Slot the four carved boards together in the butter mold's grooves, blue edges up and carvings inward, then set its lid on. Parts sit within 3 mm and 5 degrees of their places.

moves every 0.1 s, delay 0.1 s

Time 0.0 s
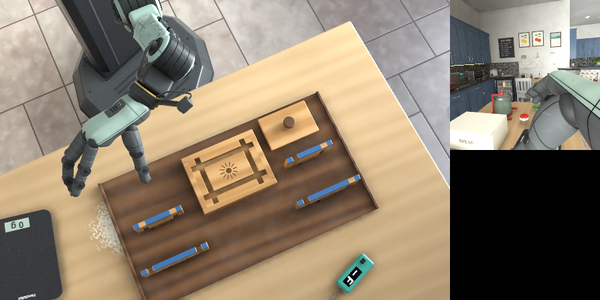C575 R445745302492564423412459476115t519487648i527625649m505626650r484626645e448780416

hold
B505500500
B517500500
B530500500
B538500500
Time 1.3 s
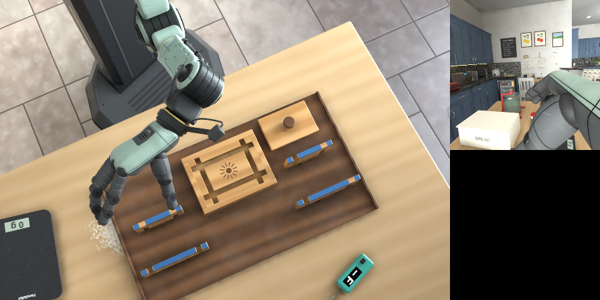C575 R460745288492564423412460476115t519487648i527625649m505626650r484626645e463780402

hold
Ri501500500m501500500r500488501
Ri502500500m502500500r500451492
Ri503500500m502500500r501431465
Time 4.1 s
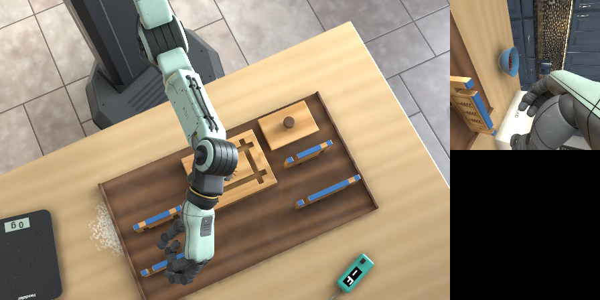C575 R470791269429563469539499408043t520525648i531586650m508588650r487548580e465773390

R501510501
R500505501500500499500
hold
hold
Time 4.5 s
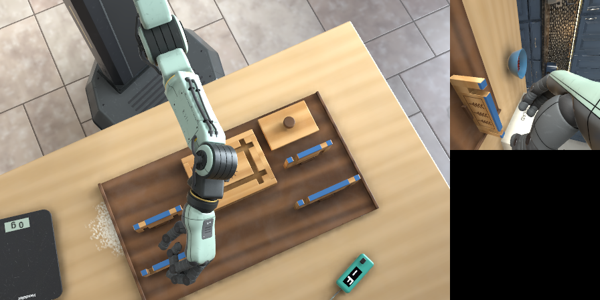C575 R470793269430564469540500408043t520525648i531587650m508588650r487548580e465773391

hold
R500500500
R500504501t500503500i500497500m500497500
R501508501t500504500i500496500m500495500
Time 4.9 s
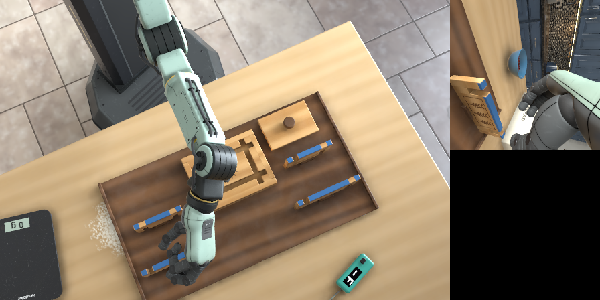C575 R470794269430564469540500408042t520526648i531586650m508587650r487548580e465774391

R501514501i500496500
R501519500t500503500i500496500m500495500
R501522500i500496500m500495500
R501522501t499503500i500496500m500495500
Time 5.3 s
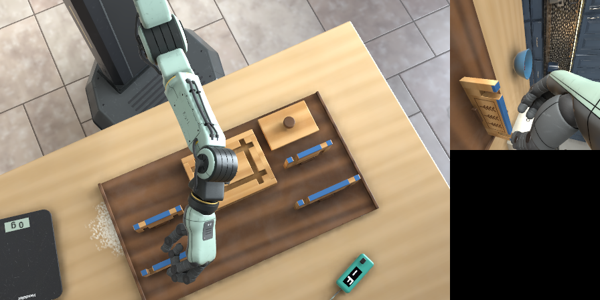C575 R471802269430564469540500408032t520530648i531581650m508580650r487548580e464774392

R500521501i500496500m500495500
R500518500t500503500i500496500m500495500
R500514500t500503500i500496500m500495500
R500510500t500503500i500496500m500495500
